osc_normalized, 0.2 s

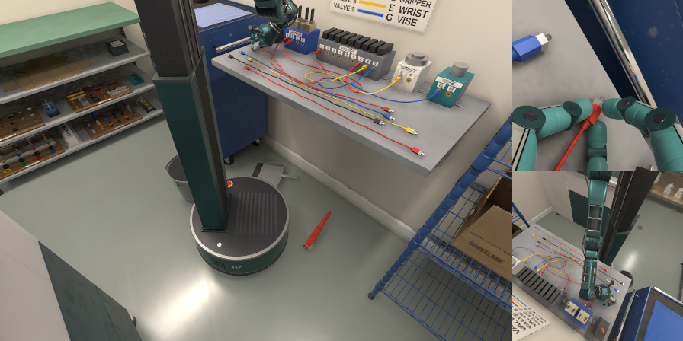R 79 541 899, -56 58 -60, 41 82 40, 13, tips 0 -15 152, 12 7 153, -14 8 152. Base. Camera 162 -794 1391, -5 69 -72, 100 4 -3

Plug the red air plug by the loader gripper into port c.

[0.000, 0.000, 0.000, 0.000, 0.000, 0.000, 0.81, 0.000, 0.000, 0.000, -0.019, -0.009, 0.001, 0.000, 0.000, 0.000, 0.000, 0.000, 0.000]
